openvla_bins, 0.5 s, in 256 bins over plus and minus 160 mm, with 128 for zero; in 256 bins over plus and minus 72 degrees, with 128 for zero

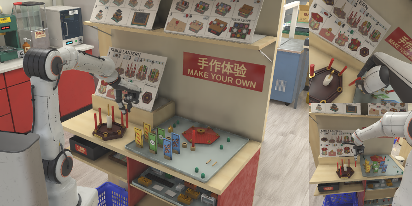R -140 34 1639, 2 91 41, 69 -31 66, 0, tips 21 53 176, 23 81 178, 9 63 89, -14 60 80, -31 59 73. Base. Camera 831, 0 -92 -39

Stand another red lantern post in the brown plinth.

53 136 110 129 128 127 0 128 128 128 128 128 128 128 128 128 128 128 128 128 128 128 128 128 128
